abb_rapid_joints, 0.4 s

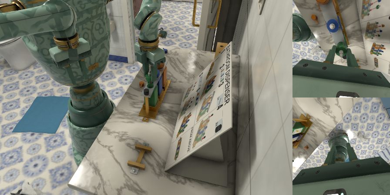R joints 120 52 -102 130 -108 104 -126, 362 -199 222, 0 0 -100, -19 -98 0, 33. L joints 124 3 -125 82 145 -76 163, 499 11 168, 0 0 -100, 98 -19 0, 32. Torso joints 332. Base. Camera 925 -487 638, -50 55 -66, 76 64 -4
T_ROB_R: MoveAbsJ [120.4,52.2,-101.7,130.0,-107.6,104.4,-125.9], vmax, fine, tool0;
T_ROB_R: g_MoveTo 32.7;
T_ROB_L: MoveAbsJ [123.5,3.3,-125.3,82.1,145.3,-76.2,162.9], vmax, fine, tool0;
T_ROB_L: g_MoveTo 32.5;
Set_torso [332.2];
Set_base [0.0,0.0,0.0];

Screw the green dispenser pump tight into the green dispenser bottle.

T_ROB_L: MoveAbsJ [123.2,3.2,-125.4,82.0,144.9,-75.8,162.9], vmax, fine, tool0;
T_ROB_L: g_MoveTo 22.7;
